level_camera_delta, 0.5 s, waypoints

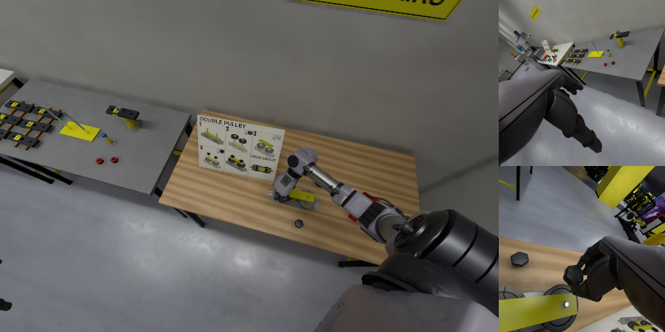R 154 886 291, 1 100 1, -71 1 -71, 29, tips 15 24 124, 23 71 126, 5 64 124, -12 43 56, -28 40 51. L -606 570 -39, 0 100 0, 69 0 -73, 96, tips 15 12 123, 26 -105 124, 5 -106 125, -16 -106 122, -40 -102 103. Base. Camera 1883, 0 90 44, 100 0 0

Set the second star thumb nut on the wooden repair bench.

R479556423500612501483t503524493i499483495m500493498r500500500l500500500 L500500500500500500500 B500500500
